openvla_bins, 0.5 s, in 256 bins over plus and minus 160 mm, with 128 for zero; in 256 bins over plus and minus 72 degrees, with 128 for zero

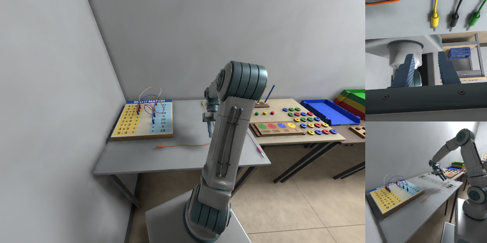R 168 72 637, 4 99 -9, 100 -4 6, 36. Base. Head -23 43. Camera 587, 0 -73 -68

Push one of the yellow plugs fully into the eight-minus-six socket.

142 159 133 129 131 129 82 128 128 128 128 128
